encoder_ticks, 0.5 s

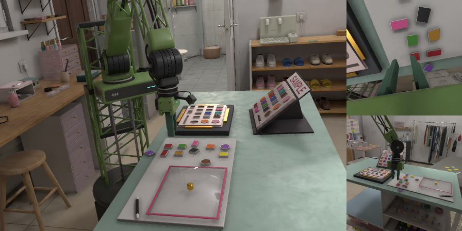R joints 4 43 104 0 33 -57, 853 -61 46, 0 0 -100, 79 -61 0, 30. Torso joints 648. Base. Camera 1817 -479 495, -86 38 -34, 43 90 -10
2098,2541,3228,2051,2424,1401,30,648,0,0,2048

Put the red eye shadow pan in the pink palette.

2118,2557,3202,2049,2433,1379,30,648,0,0,2048
